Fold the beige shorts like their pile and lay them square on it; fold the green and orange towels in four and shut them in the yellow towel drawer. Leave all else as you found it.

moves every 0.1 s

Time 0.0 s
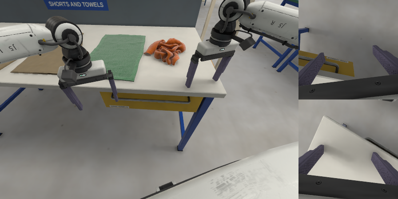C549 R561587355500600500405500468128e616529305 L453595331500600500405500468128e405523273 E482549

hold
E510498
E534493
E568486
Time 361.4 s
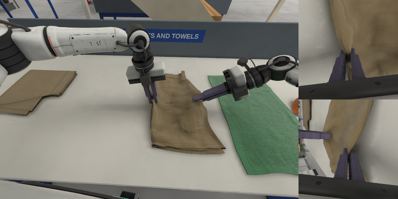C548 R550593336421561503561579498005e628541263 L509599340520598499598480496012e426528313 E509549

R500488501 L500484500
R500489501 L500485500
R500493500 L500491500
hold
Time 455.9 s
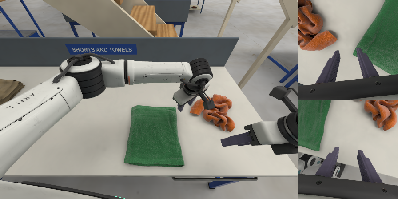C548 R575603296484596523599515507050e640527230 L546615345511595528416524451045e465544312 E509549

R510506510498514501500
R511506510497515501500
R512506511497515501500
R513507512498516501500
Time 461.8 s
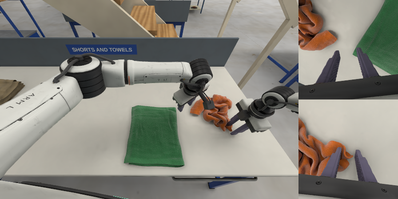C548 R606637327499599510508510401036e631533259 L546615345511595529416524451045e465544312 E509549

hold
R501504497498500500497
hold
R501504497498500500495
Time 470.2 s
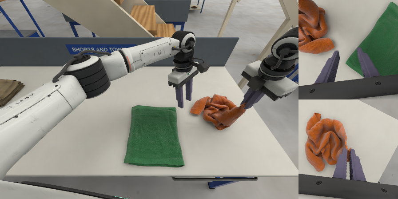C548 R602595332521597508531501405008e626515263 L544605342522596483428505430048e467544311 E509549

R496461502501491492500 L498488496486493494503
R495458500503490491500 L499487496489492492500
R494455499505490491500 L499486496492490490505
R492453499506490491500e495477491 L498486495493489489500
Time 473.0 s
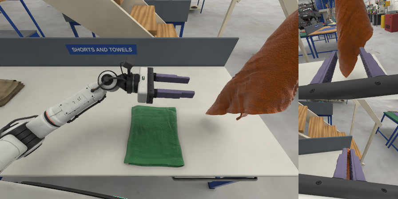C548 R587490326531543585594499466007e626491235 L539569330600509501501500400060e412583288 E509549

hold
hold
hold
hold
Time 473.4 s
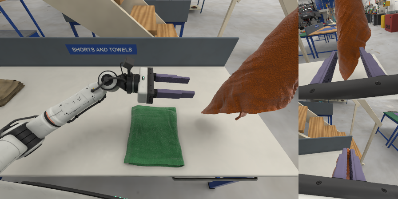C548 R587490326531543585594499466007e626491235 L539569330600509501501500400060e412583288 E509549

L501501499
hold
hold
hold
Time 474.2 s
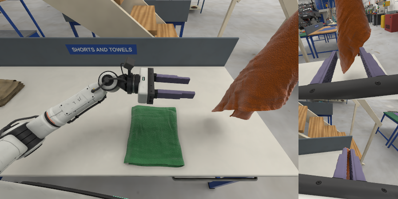C548 R587490326531543585594499466007e626491235 L539569329600509501501500400060e412583288 E509549

hold
hold
hold
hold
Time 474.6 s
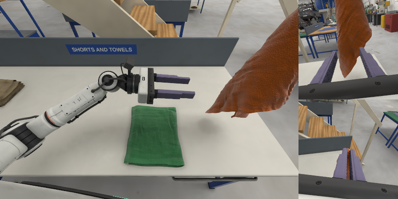C548 R587490326531543585594499466007e626491235 L539569329600509501501500400060e412583288 E509549

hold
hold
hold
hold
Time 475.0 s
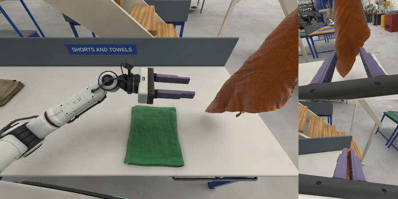C548 R587490326531543585594499466007e626491235 L539569329600509501501500400060e412583288 E509549

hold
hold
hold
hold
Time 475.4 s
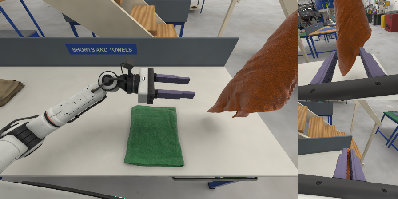C548 R587490326531543585594499466007e626491235 L539569329600509501501500400060e412583288 E509549

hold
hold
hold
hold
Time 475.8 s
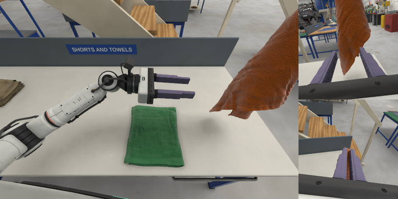C548 R587490326531543585594499466007e626491235 L539569329600509501501500400060e412583288 E509549

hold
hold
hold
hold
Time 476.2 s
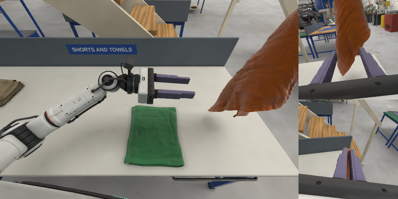C548 R587490326531543585594499466007e626491235 L539569329600509501501500400060e412583288 E509549

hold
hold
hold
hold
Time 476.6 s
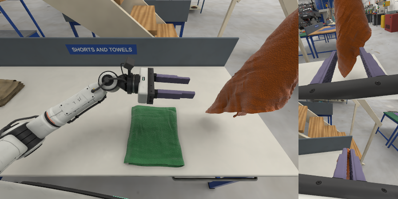C548 R587490326531543585594499466007e626491235 L539569329600509501501500400060e412583288 E509549

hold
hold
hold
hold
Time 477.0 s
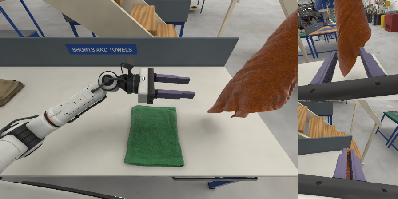C548 R587490326531543585594499466007e626491235 L539569329600509501501500400060e412583288 E509549

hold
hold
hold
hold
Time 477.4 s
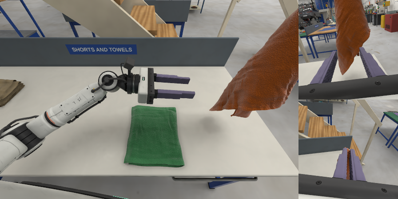C548 R587490326531543585594499466007e626491235 L539569329600509501501500400060e412583288 E509549

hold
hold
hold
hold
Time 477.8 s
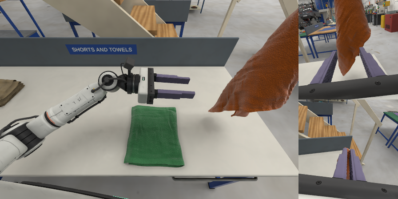C548 R587490326531543585594499466007e626491235 L539569329600509501501500400060e412583288 E509549

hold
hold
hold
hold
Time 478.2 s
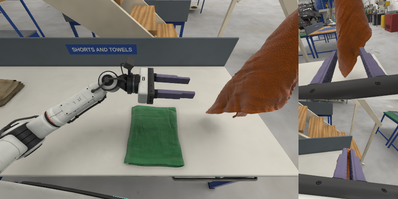C548 R587490326531543585594499466007e626491235 L539569329600509501501500400060e412583288 E509549

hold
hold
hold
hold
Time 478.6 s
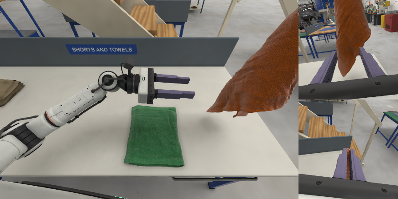C548 R587490326531543585594499466007e626491235 L539569329600509501501500400060e412583288 E509549

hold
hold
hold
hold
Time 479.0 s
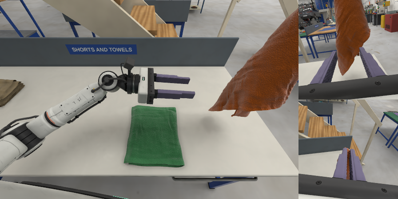C548 R587490326531543585594499466007e626491235 L539569329600509501501500400060e412583288 E509549

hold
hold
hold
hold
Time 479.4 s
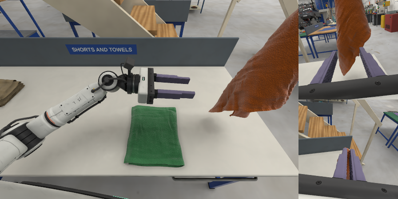C548 R587490326531543585594499466007e626491235 L539569329600509501501500400060e412583288 E509549

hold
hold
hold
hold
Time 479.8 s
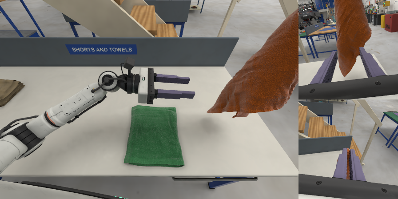C548 R587490326531543585594499466007e626491235 L539569329600509501501500400060e412583288 E509549

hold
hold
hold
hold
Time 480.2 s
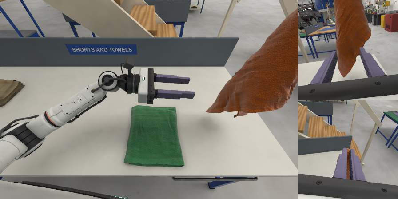C548 R587490326531543585594499466007e626491235 L539569329600509501501500400060e412583288 E509549

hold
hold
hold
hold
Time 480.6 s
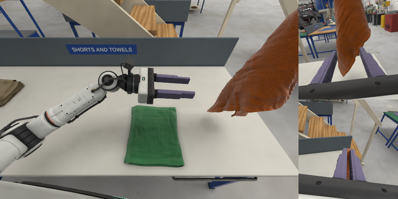C548 R587490326531543585594499466007e626491235 L539569329600509501501500400060e412583288 E509549

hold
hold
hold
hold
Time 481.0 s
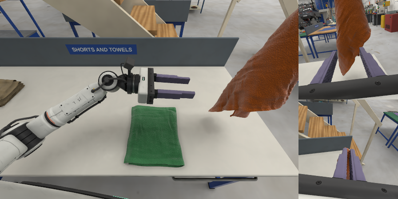C548 R587490326531543585594499466007e626491235 L539569329600509501501500400060e412583288 E509549

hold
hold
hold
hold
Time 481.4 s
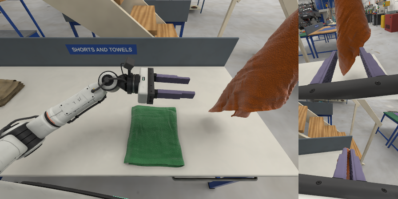C548 R587490326531543585594499466007e626491235 L539569329600509501501500400060e412583288 E509549

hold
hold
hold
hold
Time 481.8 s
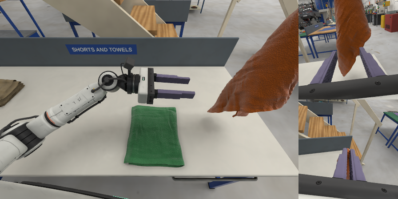C548 R587490326531543585594499466007e626491235 L539569329600509501501500400060e412583288 E509549

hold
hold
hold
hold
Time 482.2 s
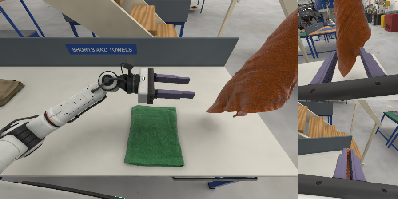C548 R587490326531543585594499466007e626491235 L539569329600509501501500400060e412583288 E509549

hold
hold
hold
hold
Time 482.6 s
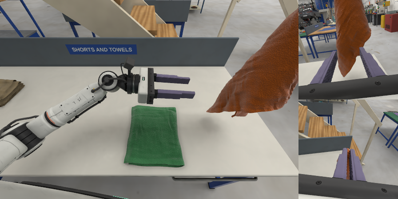C548 R587490326531543585594499466007e626491235 L539569329600509501501500400060e412583288 E509549

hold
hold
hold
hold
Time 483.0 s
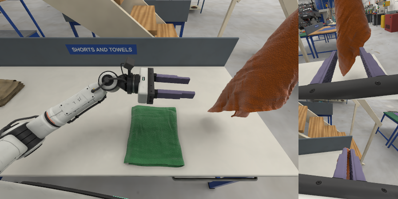C548 R587490326531543585594499466007e626491235 L539569329600509501501500400060e412583288 E509549

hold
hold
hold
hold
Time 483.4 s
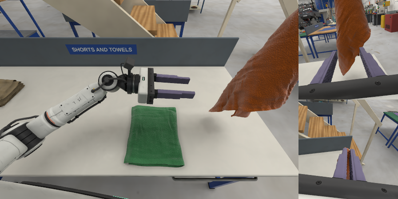C548 R587490326531543585594499466007e626491235 L539569329600509501501500400060e412583288 E509549

R499500500500496500500
R498500499500492500500
R499500498501490500500 L500500500
R498499498501490500500
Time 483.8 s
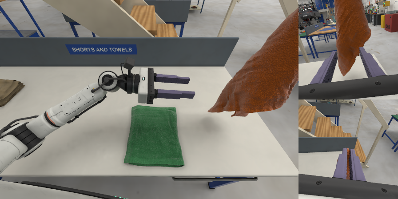C548 R586490325521543588597500477007e629495233 L539569329600509501501500400060e412583288 E509549

R497500498500489500500
R497500498500488500500
R497500498500487501500
R497500498500486501500
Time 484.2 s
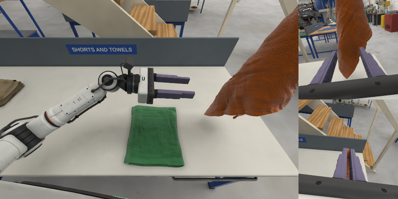C548 R585490324504543590600500495007e634502229 L539569329600509501501500400060e412583288 E509549

R496500498500485500500
R496500497500484500500
R496501497501483500500
R496501497501482500500
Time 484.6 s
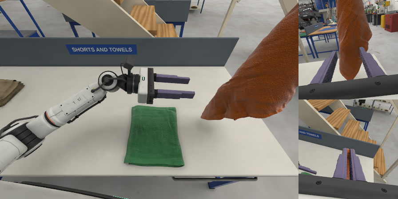C548 R583490323482542589598500520007e637510226 L539569329600509501501500400060e412583288 E509549

R495500498500482500500
R495500498500482500500
R495500498501481500500
R495500498501481501500
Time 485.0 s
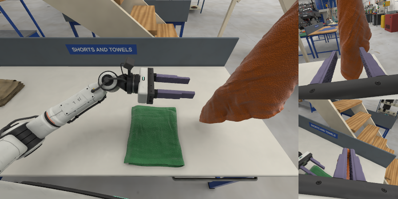C548 R581490322458542581589500546007e639515224 L539569329600509501501500400060e412583288 E509549

R495501498500481500500
R495501498500482500500
R495501498500483500500
R496501497500484500500e499497505
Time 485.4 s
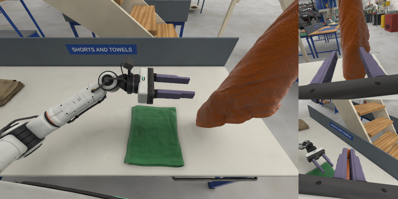C548 R579490321438542567574501568007e639517227 L539569329600509501501500400060e412583288 E509549

R496500498500485500500
R497500498501486500500
R497501499500487500500
R497501499500488499500
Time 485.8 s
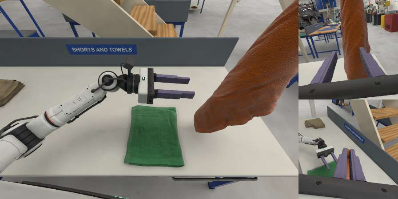C548 R578491320426542553558500581007e638515231 L539569329600509501501500400060e412583288 E509549

R497501498500488500500
R498501498500489500500
R498501499500490500500
R498501500500491500500
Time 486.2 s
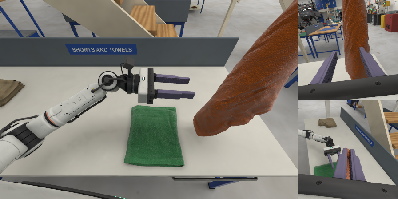C548 R577491320418542540544500590007e637513236 L539569329600509501501500400060e412583288 E509549

R499500500
hold
hold
hold
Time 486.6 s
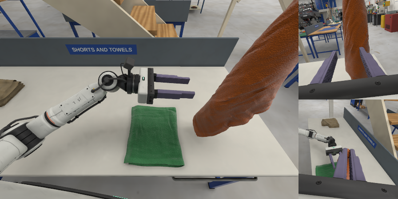C548 R577491320418542538542500591007e636513238 L539569329600509501501500400060e412583288 E509549

hold
hold
hold
hold
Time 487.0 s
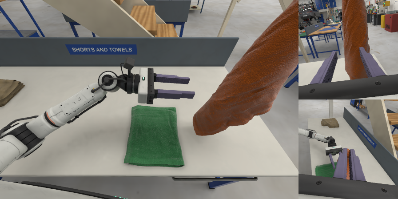C548 R577491320418542538542500591007e636513238 L539569329600509501501500400060e412583288 E509549

hold
hold
hold
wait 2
R500500500503498498500
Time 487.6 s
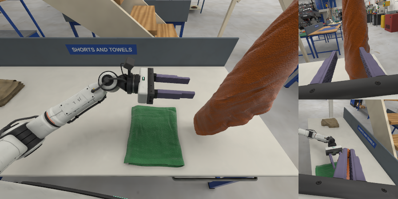C548 R577491320418542538542500591007e636513238 L539569329600509501501500400060e412583288 E509549

R500500500506497496500
R500500500507497495500
R500500499508497495500
R500500499508496495500
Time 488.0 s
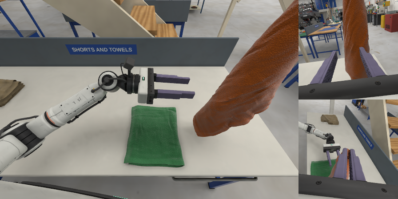C548 R577491320419544539538488592007e636512238 L539569329600509501501500400060e412583288 E509549

R501500500508496495500
R501500501509496495500
R500500500510496494500
R501500500510496494500
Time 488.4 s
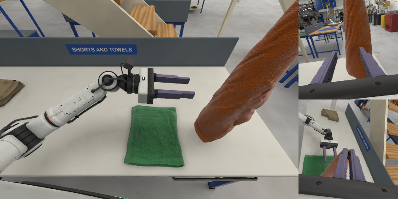C548 R577491320420545540530473591007e636513238 L539569329600509501501500400060e412583288 E509549

R501500500511496494500
R501500500512496493500
R501500500512495492500e500498497
R501499500513494492500
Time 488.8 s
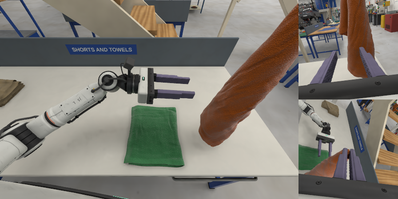C548 R577491320422546543521455587007e636513237 L539569329600509501501500400060e412583288 E509549

R501499500513494492500
R501500500514495491500
R501500500514495491500
R500499499514494491500
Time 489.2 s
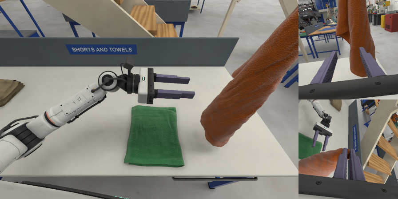C548 R578491320424547546507436576007e637513237 L539569329600509501501500400060e412583288 E509549

R501500500513493490500
R501500500513493490500
R501500500513494490500
R501500500513494490500
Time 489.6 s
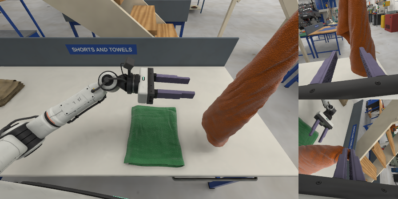C548 R578491320427548548489422562007e637514237 L539569329600509501501500400060e412583288 E509549

R500500500512494490500
R500500500511494491500
R500500500511494491500
R501500500511494492500
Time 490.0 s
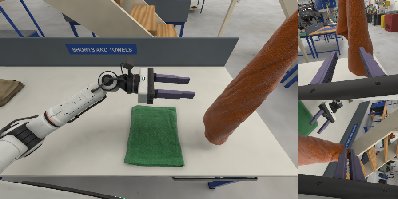C548 R578491320429550550472415545007e637514237 L539569329600509501501500400060e412583288 E509549

R501500500510495492500e500498496
R501500500510495492500
R500499499509495493500
R500500500508496494500
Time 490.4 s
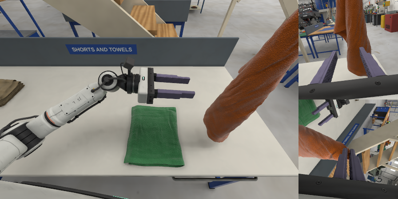C548 R579491320431550552461413531007e637513236 L539569329600509501501500400060e412583288 E509549

R501500500508496494500
R501499500508497494500
R501499500507497495500
R500500500507496495500
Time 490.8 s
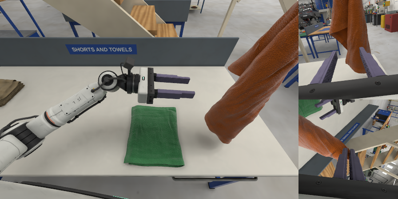C548 R579491320433550555451415517007e637514235 L539569329600509501501500400060e412583288 E509549

R500500500506497495500
R500500500504498497500
hold
R501500500500500500500
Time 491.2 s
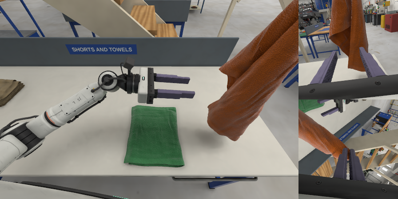C548 R579491320433549555447416510007e637514235 L539569329600509501501500400060e412583288 E509549

hold
hold
hold
hold
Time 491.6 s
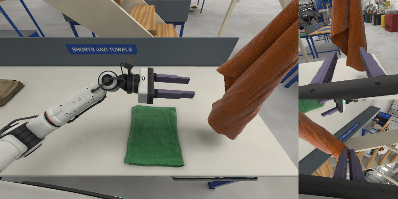C548 R579491320433550555447416511007e637514235 L539569329600509501501500400060e412583288 E509549

hold
hold
hold
hold
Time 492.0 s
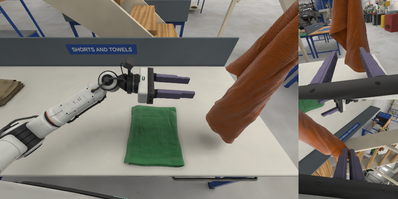C548 R579491320433550555447416511007e637514235 L539569329600509501501500400060e412583288 E509549

hold
hold
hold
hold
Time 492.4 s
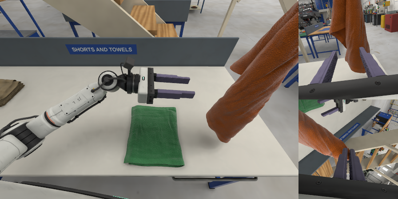C548 R579491320433550555447416511007e637514235 L539569329600509501501500400060e412583288 E509549

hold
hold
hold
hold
